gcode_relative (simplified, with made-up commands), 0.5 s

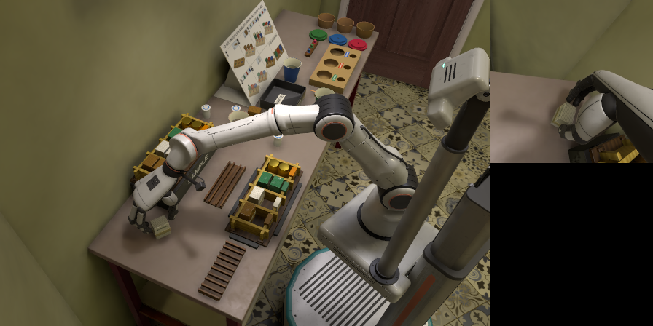R 510 587 68, 0 0 -100, 21 98 0, 60, tips 21 26 177, 34 107 178, 9 107 177, -14 57 94, -30 56 84. Base. Camera -223 886 1188, 49 -45 -75, -66 -75 1

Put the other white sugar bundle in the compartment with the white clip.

G91 G1 X0.2 Y0.0 Z-1.2 A0.0 B0.0 C0.0 S47.8
M100 (thumb) -0.2 7.3 0.8
M100 (index) 0.0 -5.0 0.0
M100 (middle) 0.0 -5.3 0.3
